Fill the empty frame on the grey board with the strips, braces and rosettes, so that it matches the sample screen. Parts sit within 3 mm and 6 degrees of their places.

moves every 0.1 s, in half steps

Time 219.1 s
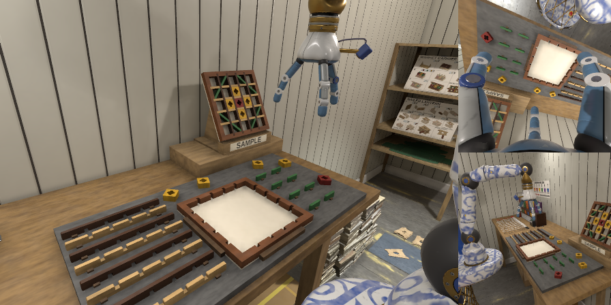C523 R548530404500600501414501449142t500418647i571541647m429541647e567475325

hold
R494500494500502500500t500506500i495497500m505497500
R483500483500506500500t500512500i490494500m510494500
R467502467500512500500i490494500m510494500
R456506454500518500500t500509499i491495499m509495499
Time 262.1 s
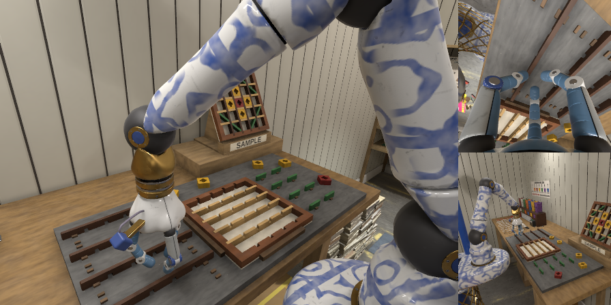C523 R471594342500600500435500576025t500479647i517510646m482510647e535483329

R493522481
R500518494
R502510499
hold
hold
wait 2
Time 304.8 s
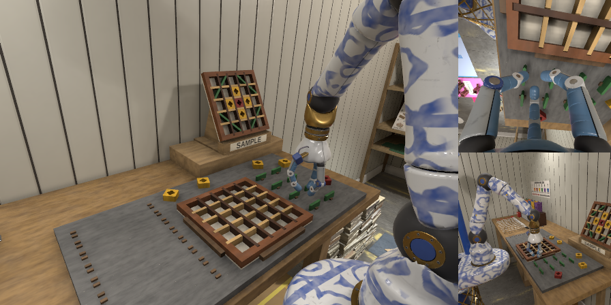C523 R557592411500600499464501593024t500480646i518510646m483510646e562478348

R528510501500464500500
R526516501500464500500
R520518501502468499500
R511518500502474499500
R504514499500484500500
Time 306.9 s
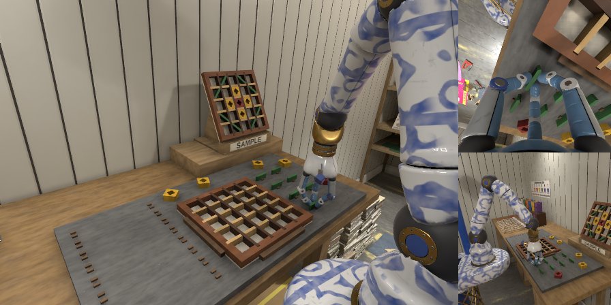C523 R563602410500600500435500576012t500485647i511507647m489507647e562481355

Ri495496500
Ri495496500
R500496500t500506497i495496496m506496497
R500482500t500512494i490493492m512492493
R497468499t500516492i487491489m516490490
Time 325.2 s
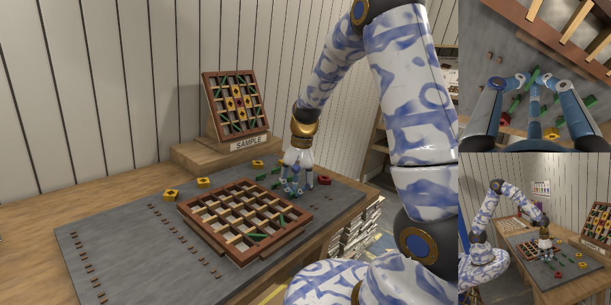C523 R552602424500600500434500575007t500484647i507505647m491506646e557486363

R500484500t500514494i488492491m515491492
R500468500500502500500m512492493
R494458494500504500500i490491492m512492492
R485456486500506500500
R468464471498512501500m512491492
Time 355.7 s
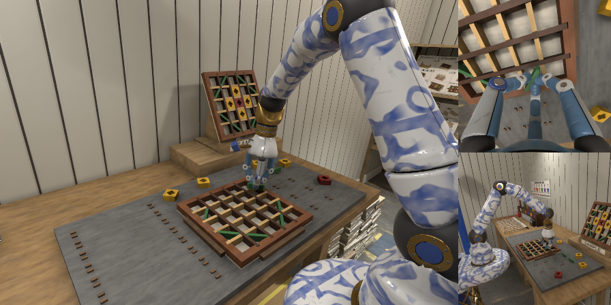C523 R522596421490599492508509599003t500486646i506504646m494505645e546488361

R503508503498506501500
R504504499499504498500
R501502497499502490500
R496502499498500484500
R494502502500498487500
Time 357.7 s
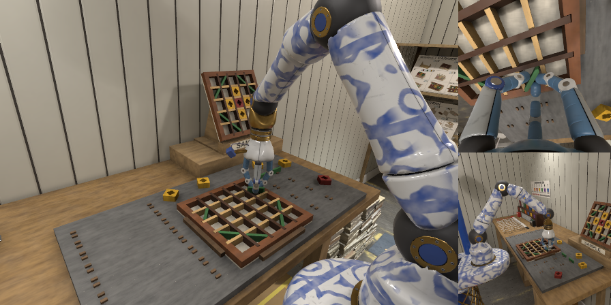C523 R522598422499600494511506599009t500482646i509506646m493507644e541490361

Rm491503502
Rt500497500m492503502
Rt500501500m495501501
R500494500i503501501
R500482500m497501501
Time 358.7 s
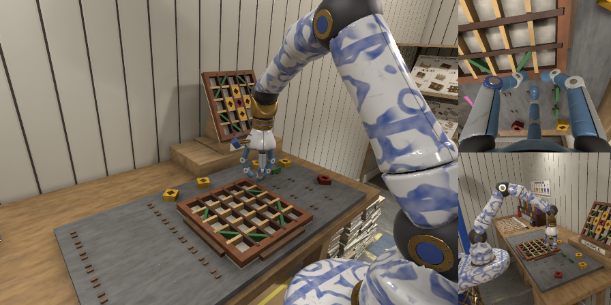C523 R524593430500600495490505599024t500480647i518510646m483510646e543490363

R512498547503464501500
R512498547504464501500
R512502545504464501500
R512502545503466501500
R512504547503464501500
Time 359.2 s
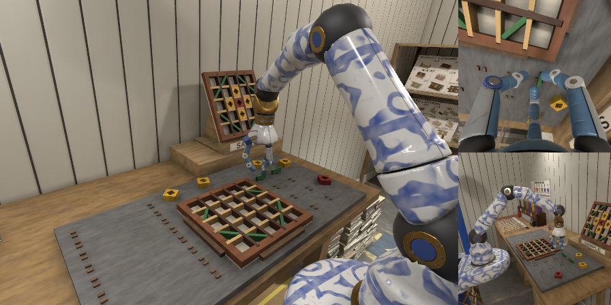C523 R527593443501600498457503590024t500480647i518510646m483510646e545496372

R511510543503466501500
R509516537503468501500
R508520529504472501500
R503518514503480501500
R501512502503488501500
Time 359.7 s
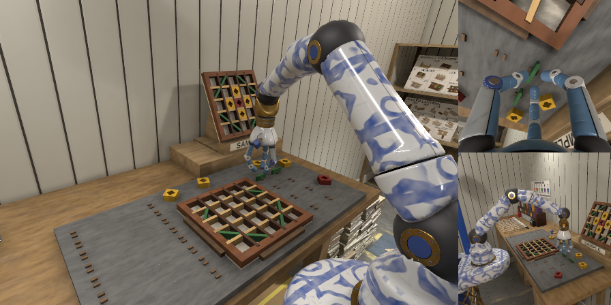C523 R529597450500600499435501576024t500480647i518510646m483510646e547501379

R500506500
hold
R500500500500500500500
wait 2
R500504500
R500512500
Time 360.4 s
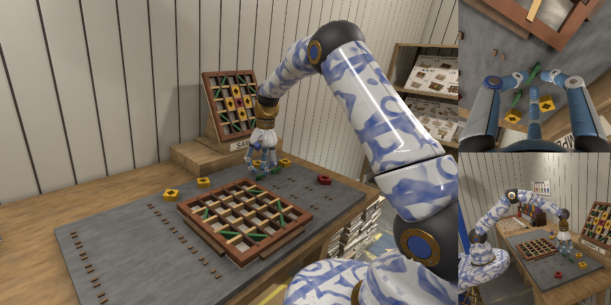C523 R529598450500600500434500575024t500480647i518510646m483510646e547501379

R500516500
R500516500t500503500i498499500m502499500
R500514500t500505500i496498500m504498500
R500508500t500505500
R500504500t500505500i496498500m504498500
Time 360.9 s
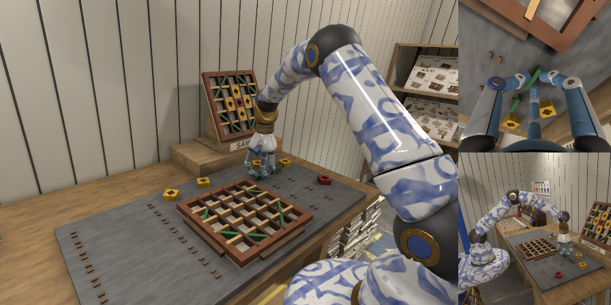C523 R529602450500600500434500575016t500484647i514509646m486508646e546503380

Rt500505500i496498500m504498500
Rt500503500i496497500m504498500
Rt500499500i496497500m499500500
Rt500499499i496497500m499500500
Ri495496500
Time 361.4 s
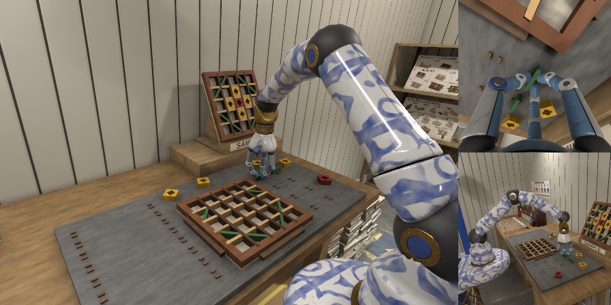C523 R529602450500600500434500575012t500484647i510506647m487508647e546503380

Rt500505498i497498498m504497498
R500496500t500511496i492495494m510494495
R500484500t500515493i488492490m515491491
R499470498t500515493i488490491m513491492
R496462495500498500500i491490493m509491494
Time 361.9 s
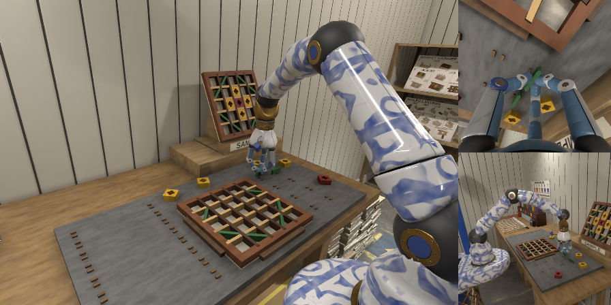C523 R529598450500600500434500575004t500487646i505506645m493506644e547501379

R490460491500496500500i491489493
R475464477497488499500t500513493
R461470461497478499500i492489493m508491494
R449478446496472499500
R439486437495468498500
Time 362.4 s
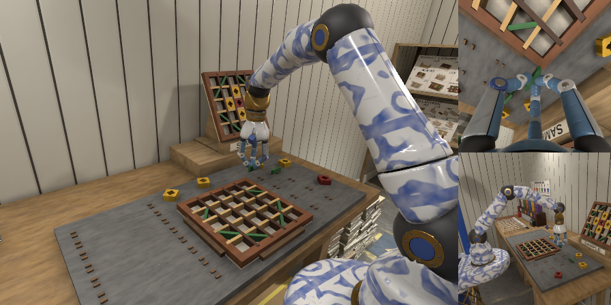C523 R519590440501600498422502562004t500487647i506506645m493506644e546496372

R436492434495466498500t500514493i492488493m507491494
R433496432493466498500
R433498432493466498500
R434500434495468498500
R436502434495468498500i493487493m506490495
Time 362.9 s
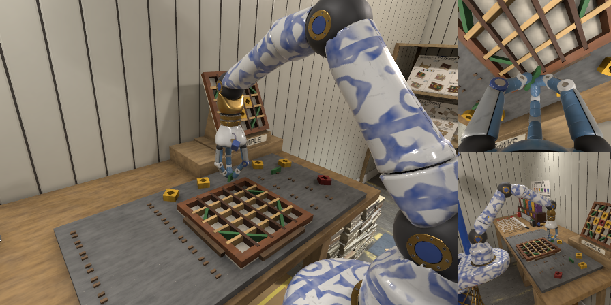C523 R501589421505600495406506534004t500487647i506505645m493505644e541492364

R439506437493468498500
R446508445493472498500
R454512455496476499500
R466516463498482501500t500515492i494487493m505491495e478506491
R476520475498486501500
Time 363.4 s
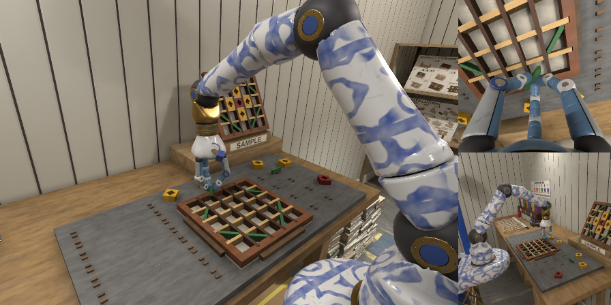C523 R489593408508599492401509511004t500486647i506505645m493505644e535493361

R486520486497490499500
R496516495497492499500t500514493i488492492m511492493
R500508500
hold
hold
R500500500
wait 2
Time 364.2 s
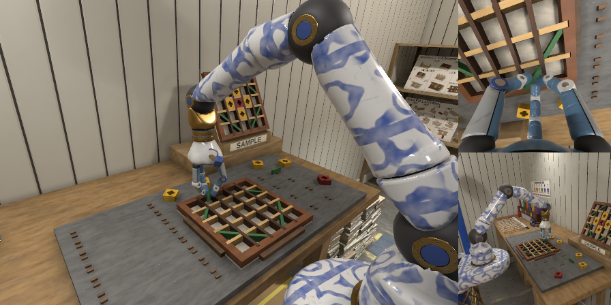C523 R488595407509599492401509506004t500487647i505506645m494506645e533495361

hold
R500504500506498498500
R499510498509496497500
Ri489490492m511492492
R501502502504498499500
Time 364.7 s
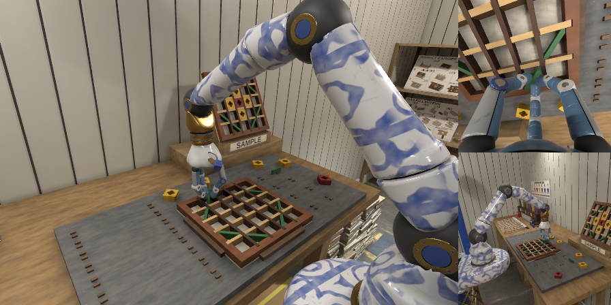C523 R488597407510599496401510505004t500487647i505506645m494506644e532495360

R501502502510500499500
R501504496516500498500
R499502496512500498500
R497502499506500500500
R500504500501500504500
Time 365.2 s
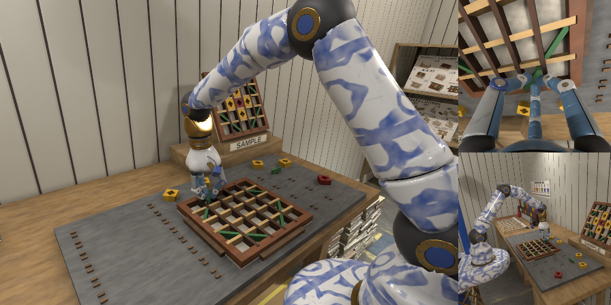C523 R487598407511599505401510506003t500487647i505506645m494505644e531493357

R504502499500500506500
R502504499
R500504500501500502500i489491492
hold
hold
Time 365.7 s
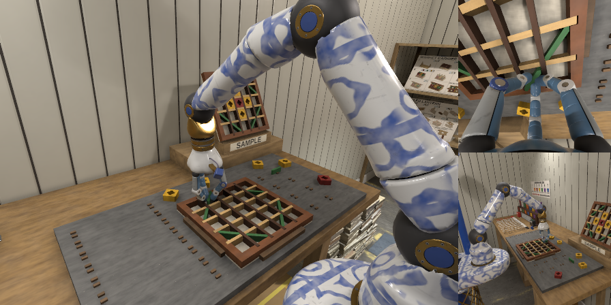C523 R487598406508600505400508506004t500487647i505506645m494506644e533492356

Rt500510495i491493494m508494495
Rt500504498i497498498m503498498
Rt500499500i501500500m499500500
Rt500499500i501501500m499501500
Rt500498500i502501500m498501500
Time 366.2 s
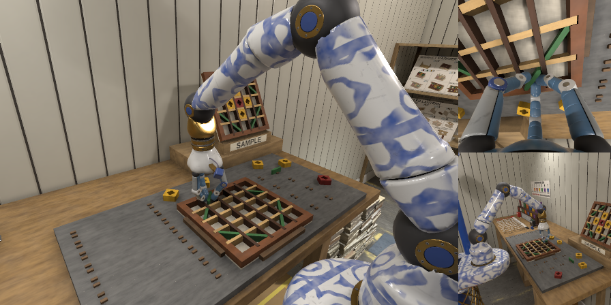C523 R487598407508600505400508506008t500485647i507507645m492507645e533492357

Rt500498500i502501500
Rt500495499i506503500m495502500
Rt500495499i508503501m493503501
Ri508502501m493503501
Rt500499500i506501501m494502501
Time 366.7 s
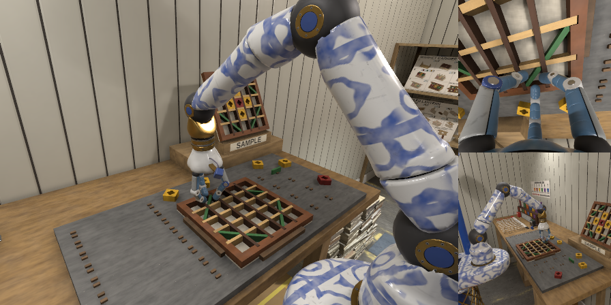C523 R487598407508600505400508506021t500479646i514509645m485510645e533492357

R500498500i505501501m496501501
R500488500i505502502
R503476501i503501501
R512472510498504501500t500503499i496498499m503498499
R526476525499510503500t500506497i491495496m508495496
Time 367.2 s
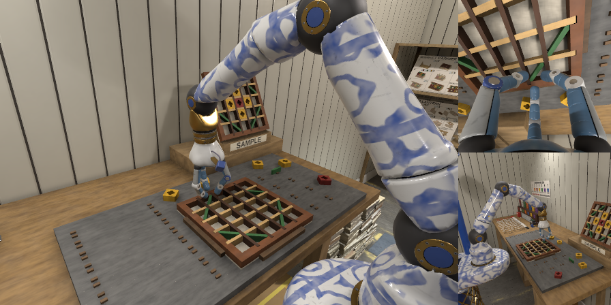C523 R489594408507600504401507508022t500481646i516509646m484510646e534491356

R543482544501518502500t500500501i500500501m500500501
R559486558501524502500t500498501i503501501
R568490567499526503500i505503502
R572496572499528503500
R572500572499528503500
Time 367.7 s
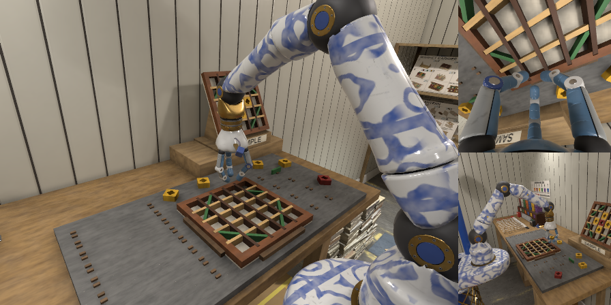C523 R506591425506600502405505531023t500480646i517510646m483510647e541491362

R572500572501528504500
R572498572501528504500
R572500570501528502500
R572500570501528502500
R572502570499528504500
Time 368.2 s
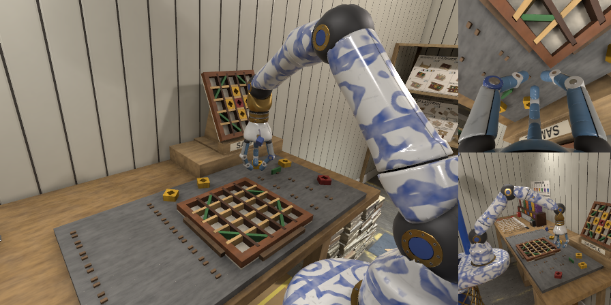C523 R526591445503600501417502555024t500480646i517510646m483510647e547496373

R568502567501526504500
R565504564501524502500
R558508556501522502500
R547514547501520504500
R536518536501516502500
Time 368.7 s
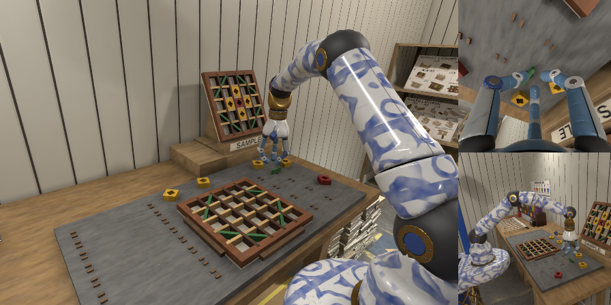C523 R541594461500600499431501572024t500480646i517510646m483510647e553504384

R526520527503510501500
R513518512503508501500
R505514502500506500500
R502510499
hold
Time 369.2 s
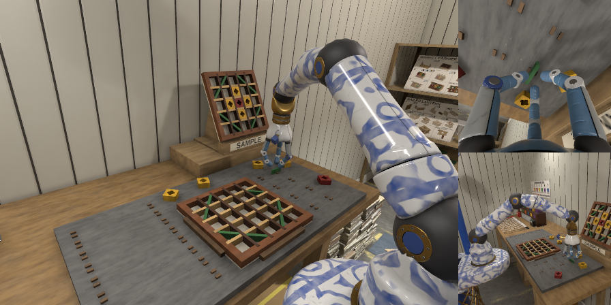C523 R544598463500600500435500576024t500480646i517510646m483510647e554508387

hold
hold
hold
R500506500
R502512499503500501500
R502516499
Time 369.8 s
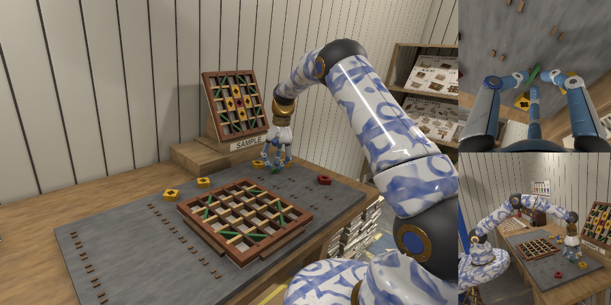C523 R544599463500600501434499576024t500480646i517510646m483510647e554508387

R500516500t500503500i498499500m503498500
R500514500t500505500i496498500m505497500
R500510500
Rt500505500i496497500m505497499
Rt500505500i496497500m505497499
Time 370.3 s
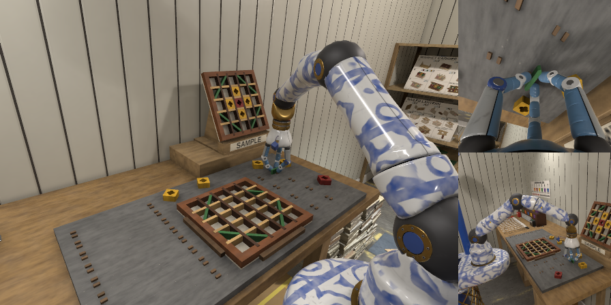C523 R544602463500600501434499575013t500485647i513508647m488507647e554509388

Rt500501500i496497500m505497500
Rt500499500i495497500m500499500
Ri495497499
Ri495496499m498500499
Ri495496499
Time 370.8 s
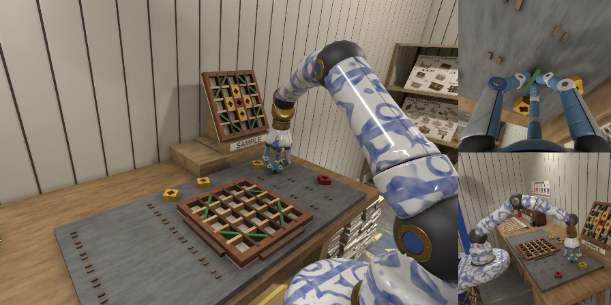C523 R544602463500600501434499575010t500484647i508505647m489506647e554509388

R500498500i498498500
R500482500t500507497i495496496m507496497
R499466498t500512494i490493492m513493493
R494458494500504500500t500516492i486491489m516490490
R486458486498510501500i488491491
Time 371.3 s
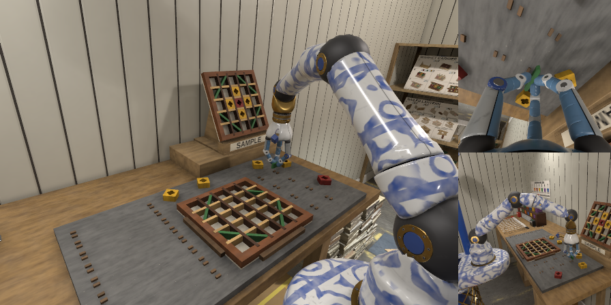C523 R544596463500600501435499576004t500485646i505504645m493505645e554506386

R470464470496518501500
R455472452494526502500e473472465
R443480442494532502500i489490492
R436486434494536502500
R433492431494538502500
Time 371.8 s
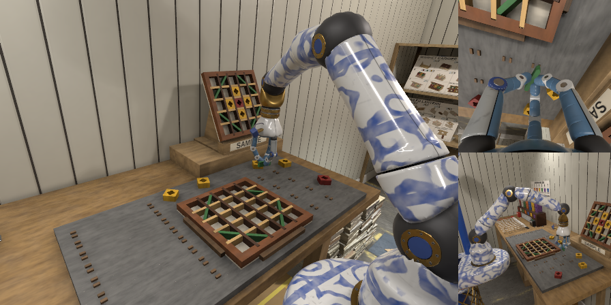C523 R529589447497600497460501592003t500486646i505504645m493505645e548498376

R433496431492536503500
R433500431493536505500
R435504432495536504500
R442506438494532502500
R446510445494530502500
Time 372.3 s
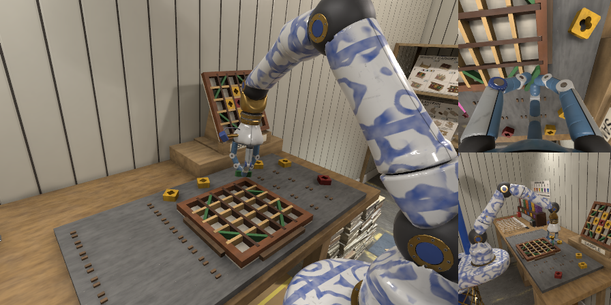C523 R512590429493600494493505600003t500486646i505504645m493505645e542492365

R459518457494524502500
R471520468497518503500
R483520483497514503500
R493516492498508501500
R499510498
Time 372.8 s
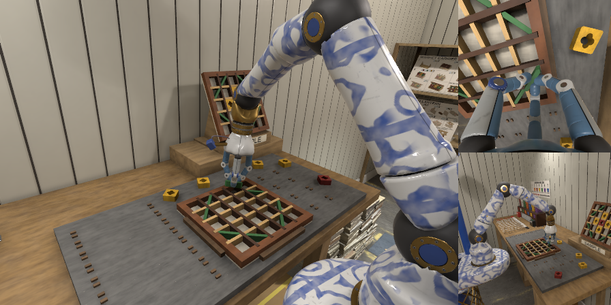C523 R506595422491599493507507600003t500486646i505504645m493505645e539492362

Ri490489492
hold
hold
hold
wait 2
R501506504498504501500
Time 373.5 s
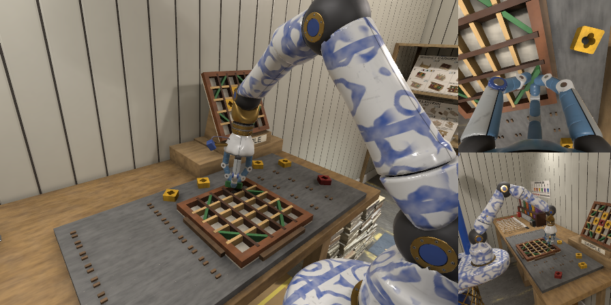C523 R506595422491599493507508599003t500486646i505504645m494505645e539492362

R502512506496508501500
R503510503
R504502499499500498500
R500500500499500490500
R496502501498500484500
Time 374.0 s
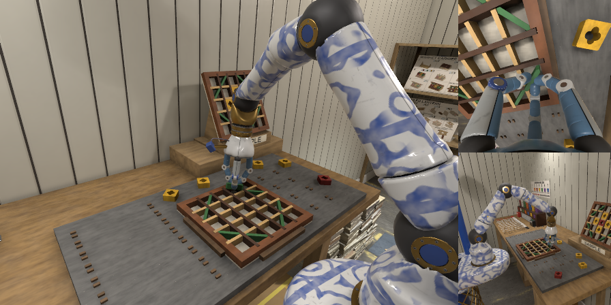C523 R506597423495599491510509599003t500486646i505504645m494505645e537494364

R496504501500500487500
R499502503
R500502500504500499500t499514493i491488492m512492492
R499504498506500500500
R499504498506500500500
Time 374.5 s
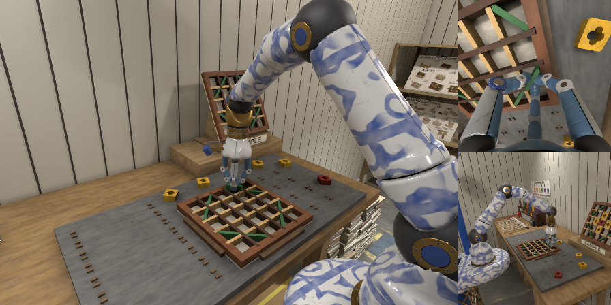C523 R506598423499600493511507599003t500486646i505504645m494505644e535495363

R500502500
hold
hold
Rt500507497i495494497m506496497
Rt500500499i499500500m501500500
Rt500499500i501500500m499500500
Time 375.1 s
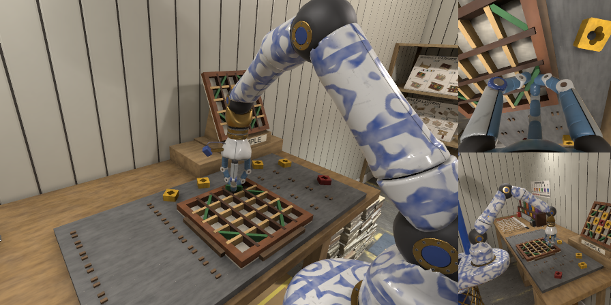C523 R506598423499600495510505599005t500485647i506504646m494505645e535495362

Rt500499500i501501500m499501500
Rt500499499i502501499m498501499
Rt500498499i502501499m498501499
Rt500494500i510505500m493503501
Ri510505501m492503501
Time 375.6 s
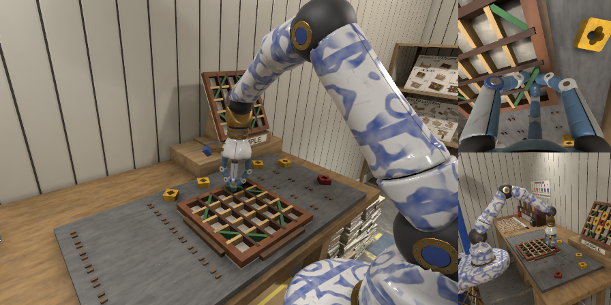C523 R506598423499600495511505599012t500481646i509506645m490507645e535495362

Rt500497500m493503501
Rt500501500m495502501
R500494500t500497500i508504501m493504501
R500484500t500491500i514507501m489506501
R494476502500496500500t500488500i513507501m488507501
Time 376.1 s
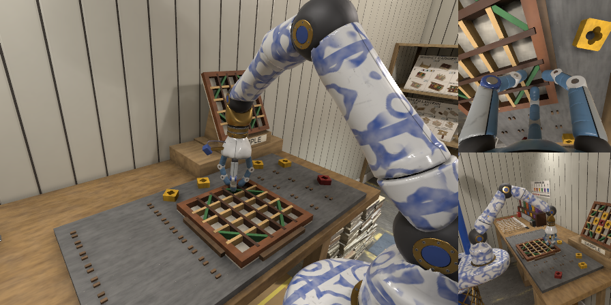C523 R506597423499600495510505599033t500475647i522512647m480512646e535494362

R482476509500490500500i508504500
R466484517502482499500t500496500
R454492525504472501500
R446494528506468500500
R444498528504468501500
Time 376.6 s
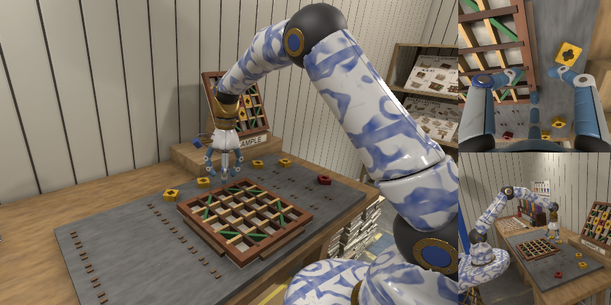C523 R496593428500600497490503600051t500466647i529516647m471517647e532498364

R444502528504474501500
R446506528503484501500
R451512524503492501500
R462518520503494501500
R477518513
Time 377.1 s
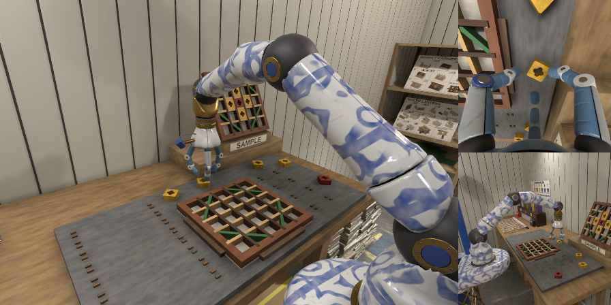C523 R483595435501600499475501597051t500466647i529516647m471517647e525509370

R489516506
R498512501
hold
hold
hold
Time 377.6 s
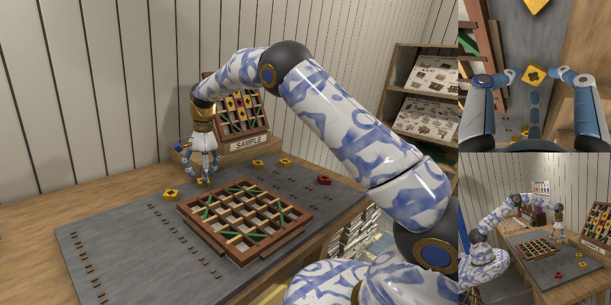C523 R481598436500600500475500597051t500466647i529516647m471517647e524510371

hold
hold
R500504500503500501500
R502510499
R502514499
R500516500t500503500i497499500m503498500
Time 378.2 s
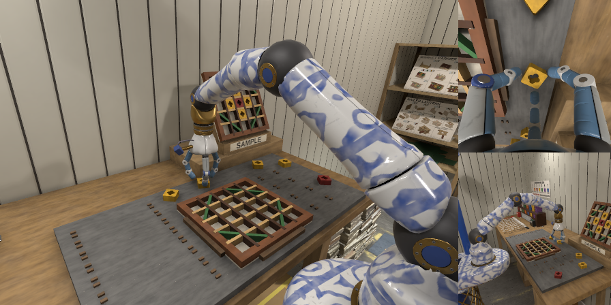C523 R481600435500600501475499597051t500466647i529516647m471517647e524510371

R500512500t500509500i493496500m505497500
R500508500t500507500i491495500
Rt500505500i496498500m505497500
Rm502499499
Rt500505498i494497497m508496497
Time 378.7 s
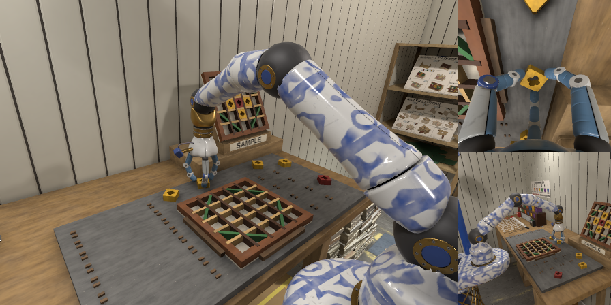C523 R481602436500600501475499597040t500473647i525514647m474514647e524511371

Rt500509497i488494495m513493495
Rt500507497i489495496m511494496
hold
Rm511497496
R500498500i489498496
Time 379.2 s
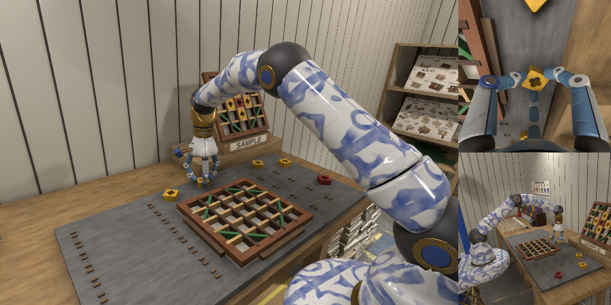C523 R481602436500600501475499597035t500477645i524512646m476513646e524511371

R500484500t500503499
R502470499
R504462494
R509460488m512497496
R520464474
